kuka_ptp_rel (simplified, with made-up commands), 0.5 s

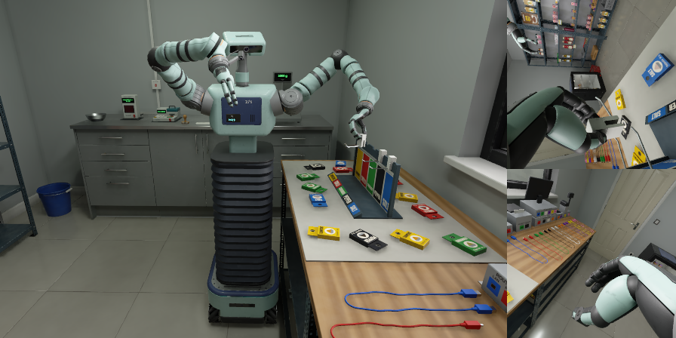R joints 123 45 -89 80 -103 70 -127, 565 12 431, 2 34 -94, 100 0 2, 34, tips 12 16 104, 18 63 105, 3 63 105. L joints 42 140 -72 120 8 38 21, 337 487 272, 57 20 -79, -43 90 -8, 15, tips 11 -25 104, 17 -53 105, 3 -53 105. Torso joints 301. Base. Camera 1501 96 538, -94 -3 -33, -3 100 0

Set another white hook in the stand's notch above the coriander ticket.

R: PTP_REL {A1 -0.01, A2 0.09, A3 0.01, A4 0.08, A5 0.00, A6 -0.02, A7 0.01}
L: PTP_REL {A1 -2.09, A2 -4.50, A3 -3.23, A4 -18.81, A5 -20.49, A6 32.63, A7 -17.86}
L: GRIP(0.2)
